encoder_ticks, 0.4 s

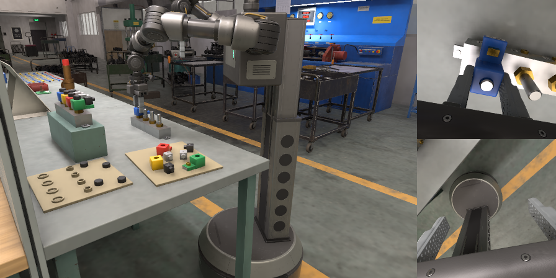R joints 127 34 -85 142 -79 38 -156, 334 -194 1163, 0 0 -100, 0 -100 0, 110. L joints 99 -12 -116 68 -67 18 24, 543 -47 930, 0 0 -100, -53 85 0, 35. Torso joints 760. Base. Camera 394 1306 1253, -12 -94 -33, -99 13 0
3495,2429,1076,3664,1154,2484,272,110,3172,1910,732,2823,1282,2250,2323,35,760,0,0,2048

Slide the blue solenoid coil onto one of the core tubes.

3495,2430,1076,3664,1154,2484,271,110,3170,1909,731,2820,1283,2250,2322,46,760,0,0,2048
